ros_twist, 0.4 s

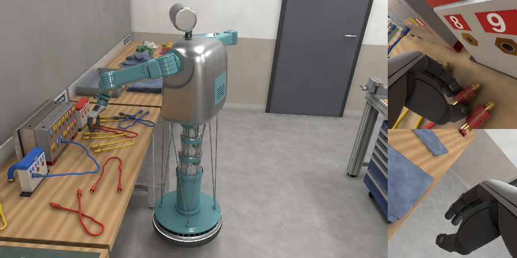R 274 -504 239, 0 0 -100, 34 -94 0, 28, tips 15 26 124, 21 68 126, 4 68 125. L 506 253 16, 4 2 -100, 1 -100 -2, 26, tips 15 -26 125, 21 -67 125, 4 -67 125. Base. Camera -701 1639 919, 34 -82 -45, -91 -40 4

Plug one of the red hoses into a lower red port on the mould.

right_twist: {linear: {x: 0.000, y: 0.000, z: 0.000}, angular: {x: 0.00, y: 0.00, z: 0.00}}
right_gripper: {position: 0.027}
right_thumb: {thumb_x: 0.000, thumb_y: 0.000, thumb_z: 0.000}
right_index: {index_x: 0.000, index_y: 0.000, index_z: 0.000}
right_middle: {middle_x: 0.000, middle_y: 0.000, middle_z: 0.000}
left_twist: {linear: {x: 0.000, y: 0.000, z: 0.000}, angular: {x: 0.00, y: 0.00, z: 0.00}}
left_gripper: {position: 0.016}
left_thumb: {thumb_x: -0.001, thumb_y: -0.017, thumb_z: 0.002}
left_index: {index_x: -0.001, index_y: 0.012, index_z: 0.001}
left_middle: {middle_x: 0.001, middle_y: 0.013, middle_z: 0.001}
cmd_vel: {linear: {x: 0.000, y: 0.000}, angular: {z: 0.000}}
